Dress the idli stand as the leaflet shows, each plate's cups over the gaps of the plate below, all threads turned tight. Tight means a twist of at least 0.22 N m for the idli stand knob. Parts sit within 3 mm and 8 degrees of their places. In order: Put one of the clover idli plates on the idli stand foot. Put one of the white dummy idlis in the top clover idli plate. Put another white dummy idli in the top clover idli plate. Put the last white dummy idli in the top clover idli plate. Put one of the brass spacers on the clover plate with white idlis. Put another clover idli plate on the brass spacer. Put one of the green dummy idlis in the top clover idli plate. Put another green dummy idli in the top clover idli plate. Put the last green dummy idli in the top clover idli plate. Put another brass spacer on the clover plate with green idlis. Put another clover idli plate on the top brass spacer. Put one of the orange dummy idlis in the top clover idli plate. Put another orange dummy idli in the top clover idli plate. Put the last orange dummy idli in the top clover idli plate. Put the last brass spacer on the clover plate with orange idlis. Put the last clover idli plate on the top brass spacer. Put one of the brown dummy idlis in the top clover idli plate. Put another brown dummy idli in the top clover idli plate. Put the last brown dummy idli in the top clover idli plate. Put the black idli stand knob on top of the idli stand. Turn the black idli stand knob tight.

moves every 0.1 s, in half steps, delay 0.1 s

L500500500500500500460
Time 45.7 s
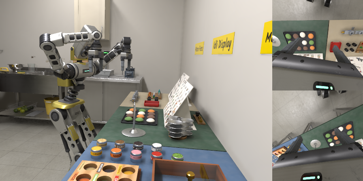C510 R438531580500600500535500594110e369489566 L482532652500600500535500594110e466490722

L497504512500500500460
L492512531500500500460
L485520556500500500485
L480526575
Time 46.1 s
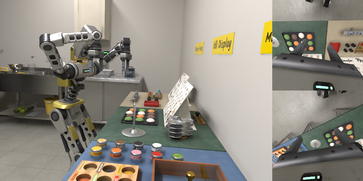C510 R438531580500600500535500594110e369489566 L481534657500600500535500594070e466490725

L478530585
L476532591e490514594
L476532593
L476532591
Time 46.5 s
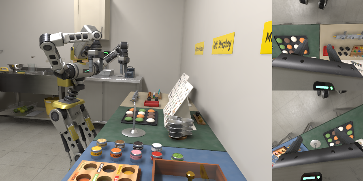C510 R438531580500600500535500594110e369489566 L476541676500600500535500594066e466493744

L476534591
L476534591
L477530589e468542585
L478528583e463544577
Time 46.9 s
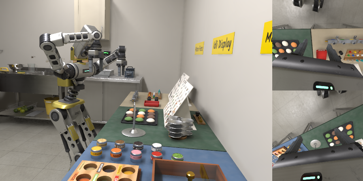C510 R438531580500600500535500594110e369489566 L470549698500600500535500594066e460504769

L482524570
L487518548
L493510527
L497504510
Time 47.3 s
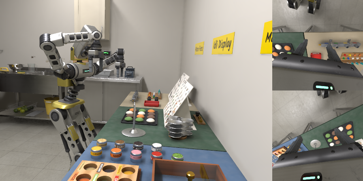C510 R438531580500600500535500594110e369489566 L467553710500600500535500594066e454512780

L499500502
hold
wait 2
R499498496501504498500
R499496489501508496500
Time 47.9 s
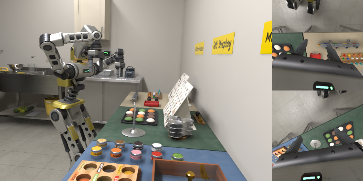C510 R438531580500600500535500594110e369489566 L467553710500600500535500594066e454512780

R498496483502514492500
R498494477504520491500
R495494470505526489500e472508495
R493492463506530485500e464510495
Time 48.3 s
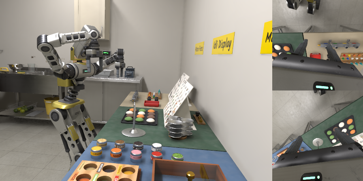C510 R438529574507600503549494587110e364491565 L467553710500600500535500594066e454512780

R492490459508536484500e461518492
R492492452513540483500e459526489
R491494448515542481500e458530487
R491496446516546477500e456536486
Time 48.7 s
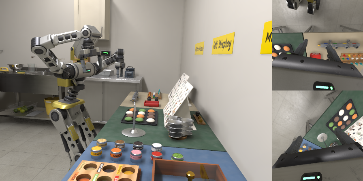C510 R436527564522597507570479568110e355496562 L467553710500600500535500594066e454512780

R492500444521550476500e456542486
R492504444524550477500e458550485
R494506443528550478500e465556483
R500512444533550478500e472560482
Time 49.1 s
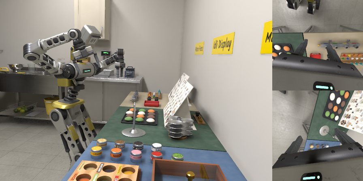C510 R434528553540591512583459537110e348504560 L467553710500600500535500594066e454512780

R505518448537550479500e475566483
R515522452539548479500e486568482
R525526461542546480500e494572482
R535528470546542481500e507572481
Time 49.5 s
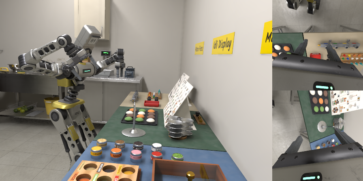C510 R437532542560578518580441491110e343518556 L467553710500600500535500594066e454512780

R547528479550538482500e518572480
R561526489549534486500e532568481
R574522503549530488500e542564482
R583516513550526490500e554556483
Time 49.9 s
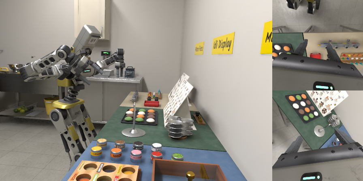C510 R448538539574562525564444448110e347534552 L467553710500600500535500594066e454512780

R592506528550520492500e564542486
R600496543547514494500e575532489
R609498557546514500500e583524493
R621514573545514510500e596516498
